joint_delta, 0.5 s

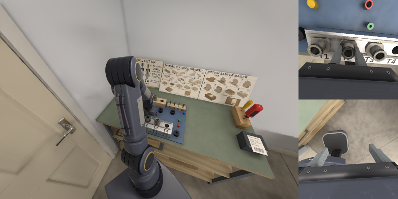R joints 9 4 14 94 -21 85 8, 391 -279 1197, 0 0 -100, 0 -100 0, 110. L joints 23 12 -23 122 -17 34 4, 274 432 952, 0 0 -100, 58 -81 0, 32. Torso joints 581. Base. Head 54 45. Camera 20 66 1598, 42 57 -71, 80 -59 0

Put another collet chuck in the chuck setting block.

L497496499499497507503514 B500500500 E499500
